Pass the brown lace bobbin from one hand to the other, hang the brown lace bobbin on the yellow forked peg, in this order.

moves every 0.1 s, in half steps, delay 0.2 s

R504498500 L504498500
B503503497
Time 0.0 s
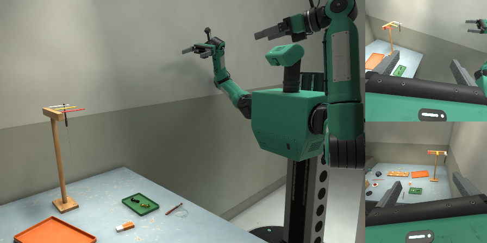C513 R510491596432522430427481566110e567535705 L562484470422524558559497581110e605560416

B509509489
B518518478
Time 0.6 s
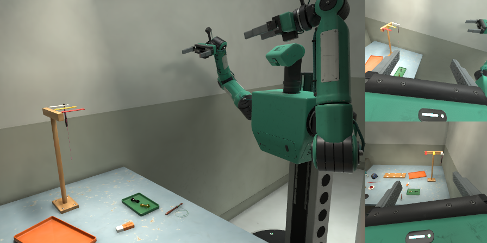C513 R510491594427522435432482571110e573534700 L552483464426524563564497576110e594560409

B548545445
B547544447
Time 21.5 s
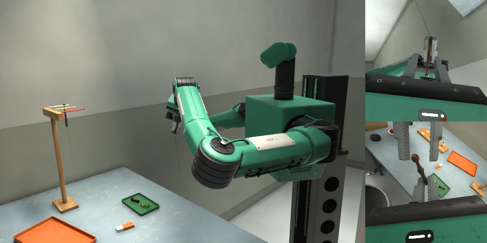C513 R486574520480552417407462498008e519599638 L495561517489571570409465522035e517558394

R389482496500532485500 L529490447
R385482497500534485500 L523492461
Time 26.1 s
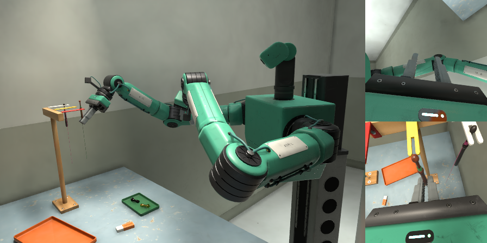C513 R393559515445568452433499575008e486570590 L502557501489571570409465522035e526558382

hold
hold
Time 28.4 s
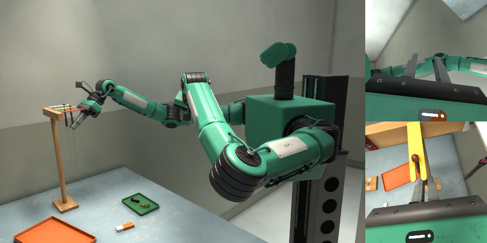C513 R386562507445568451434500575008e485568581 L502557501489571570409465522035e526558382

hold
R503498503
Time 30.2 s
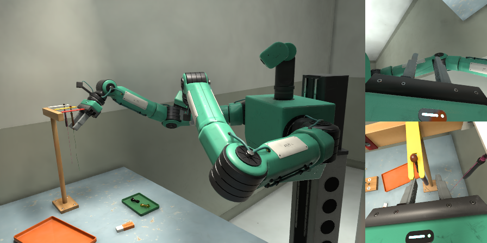C513 R386562508445567451434500575040e485569582 L502557501489571570409465522035e527558382

R526502520
R542508534
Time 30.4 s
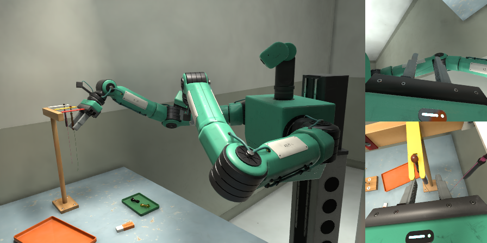C513 R386562508445567451434500575040e485569582 L502557501489571570409465522035e526558382

R557512543e515544558
R570518546
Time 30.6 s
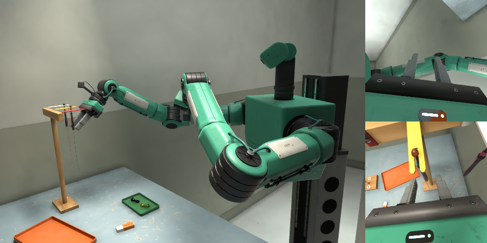C513 R388563509445567451434500575040e485570585 L502557501490571570409465522035e526558382

R575524542
R571522535
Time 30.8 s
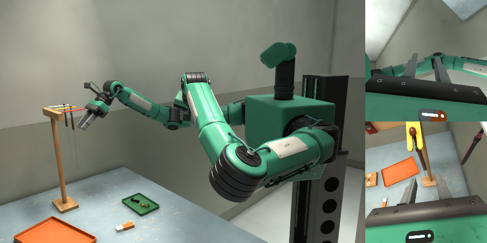C513 R394564514444567451434500575040e487574591 L502557501490571570409465522035e526558382

R561520527
R542514518
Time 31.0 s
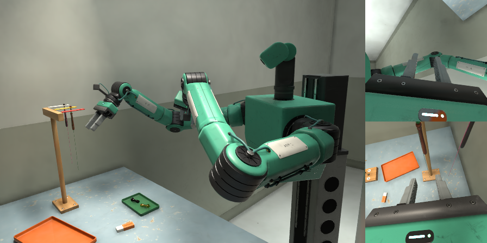C513 R401567518444567451434500575040e489580599 L502557501490571570409465522035e527558382

R520506507
hold
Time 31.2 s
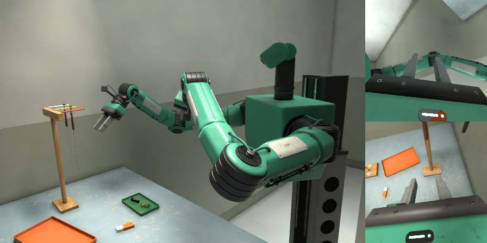C513 R408569521444567451434500575040e492583605 L502557501489571570409465522035e527558382

hold
R502498499
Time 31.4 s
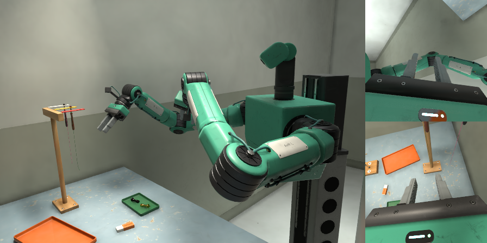C513 R410570522444567451434500575040e493584607 L502557501489571570409465522035e527558382

hold
hold
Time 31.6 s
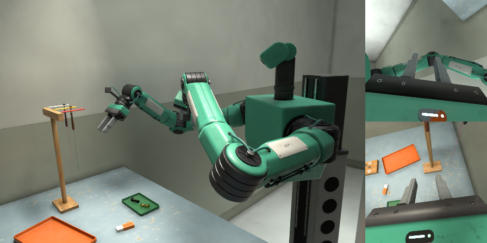C513 R410570522445567451434500575040e493584607 L502557501490571570409465522035e526558382

hold
hold
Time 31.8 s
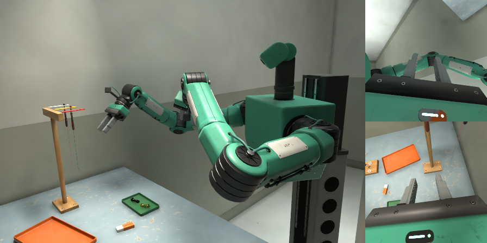C513 R410570522445567451434501575040e493584607 L502557501490571570409465522035e526558382

hold
hold
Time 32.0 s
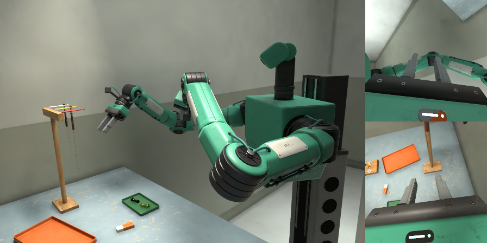C513 R410570522445567451434501575040e493584607 L502557501490571570409465522035e526558382

hold
hold
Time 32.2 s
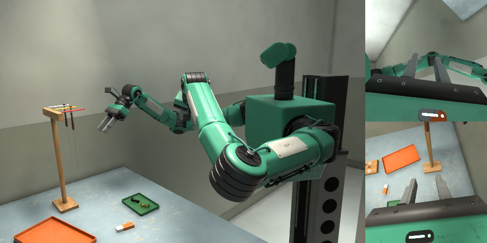C513 R410570522445567451434501575040e493584607 L502557501490571570409465522035e526558382

hold
hold
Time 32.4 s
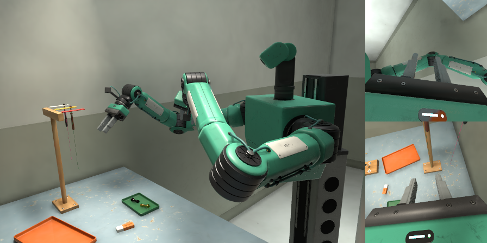C513 R410570522445567451434501575040e493584607 L502557501490571570409465522035e526558382

done
